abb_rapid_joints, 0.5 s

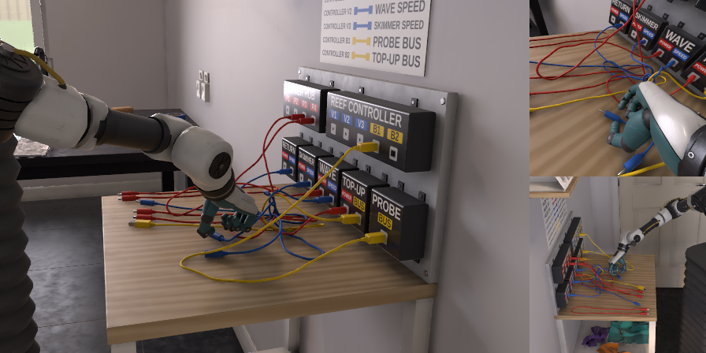R joints -23 61 104 74 -34 7, 372 -410 14, -1 36 -93, 100 3 0, 13, tips 17 27 107, 17 67 108, 6 43 74, -9 40 66, -22 39 59. Torso joints 406. Base. Camera -236 -1115 373, 69 67 -26, 70 -72 1
MoveAbsJ [-22.8,61.5,103.8,74.1,-34.1,7.4], vmax, fine, tool0;
g_MoveTo 12.9;
Set_thumb [17.4,27.2,106.7];
Set_index [17.4,66.8,107.7];
Set_middle [6.5,43.4,74.1];
Set_ring [-9.5,39.7,65.8];
Set_little [-21.6,38.9,59.5];
Set_torso [405.8];
Set_base [0.0,0.0,0.0];

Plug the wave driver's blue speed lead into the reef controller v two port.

MoveAbsJ [-20.1,56.3,101.1,72.6,-37.0,3.9], vmax, fine, tool0;
g_MoveTo 12.6;
Set_thumb [17.7,27.4,106.8];
Set_index [17.4,66.9,107.6];
Set_middle [6.5,43.4,74.2];
Set_ring [-9.4,39.6,65.8];
Set_little [-21.4,38.9,59.5];
Set_base [0.0,-0.1,0.0];
